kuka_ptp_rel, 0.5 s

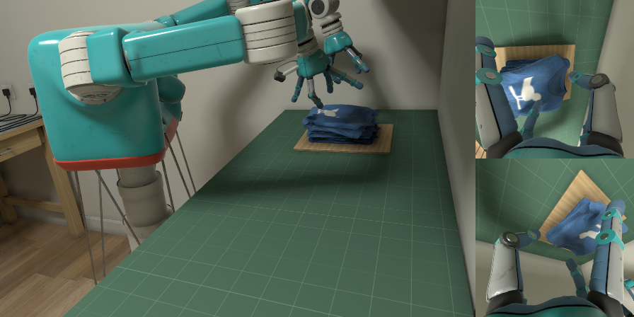R joints 93 30 -72 89 76 -79 25, 526 -8 163, 34 13 -93, 54 79 30, 60, tips 0 -37 123, 90 0 114, 0 36 123, -96 0 109. L joints 105 42 -98 67 -73 63 63, 637 163 178, 29 -11 -95, 91 36 23, 60, tips 0 36 123, 96 0 108, 0 -37 123, -90 0 114. Torso joints 377. Base. Camera 305 -949 393, -2 93 -37, 99 -2 -11

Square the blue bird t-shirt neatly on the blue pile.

R: PTP_REL {A1 0.60, A2 -2.76, A3 -0.23, A4 -7.74, A5 2.72, A6 -0.05, A7 -12.28}
L: PTP_REL {A1 -1.34, A2 -2.25, A3 0.67, A4 -5.88, A5 3.06, A6 2.40, A7 2.93}
L: GRIP(59.9)
L: SET_ring({ring_x -2.1, ring_y 0.0, ring_z -1.9})
